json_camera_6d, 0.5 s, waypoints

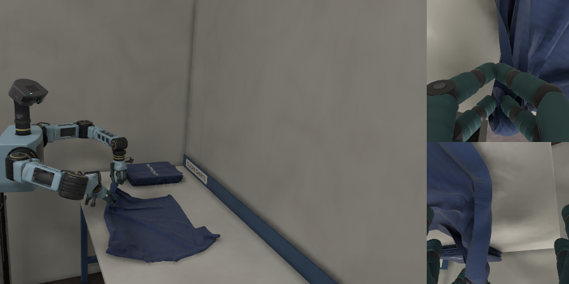R -564 293 1883, -8 58 81, -100 -7 -4, 112, tips 18 -66 131, 19 66 131, -19 66 131, -19 -67 131. L -511 221 2030, -9 96 27, 73 25 -63, 0, tips 19 2 131, 19 -7 132, -19 -8 132, -19 8 133. Base. Camera 1750, 9 -96 -27
{"right": {"position": [-0.564, 0.293, 1.883], "rotation": [-0.032, 0.810, -0.586, -0.996, -0.071, -0.045], "gripper": 0.112, "thumb": [0.018, -0.066, 0.131], "index": [0.019, 0.066, 0.131], "middle": [-0.019, 0.066, 0.131], "ring": [-0.019, -0.067, 0.131]}, "left": {"position": [-0.511, 0.221, 2.030], "rotation": [0.676, -0.145, 0.723, 0.732, 0.250, -0.634], "gripper": 0.000, "thumb": [0.019, 0.002, 0.131], "index": [0.019, -0.007, 0.132], "middle": [-0.019, -0.008, 0.132], "ring": [-0.019, 0.008, 0.133]}, "base": [0.000, 0.000, 0.000]}

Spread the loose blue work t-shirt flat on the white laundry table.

{"right": {"position": [-0.564, 0.293, 1.883], "rotation": [-0.030, 0.804, -0.594, -0.997, -0.070, -0.044], "gripper": 0.112, "thumb": [0.018, -0.066, 0.131], "index": [0.019, 0.066, 0.131], "middle": [-0.019, 0.065, 0.131], "ring": [-0.019, -0.067, 0.131]}, "left": {"position": [-0.505, 0.223, 2.026], "rotation": [0.796, -0.098, 0.597, 0.599, 0.269, -0.754], "gripper": 0.000, "thumb": [0.019, -0.025, 0.113], "index": [0.019, 0.033, 0.102], "middle": [-0.019, 0.033, 0.102], "ring": [-0.019, -0.033, 0.102]}, "base": [0.000, 0.000, 0.000]}
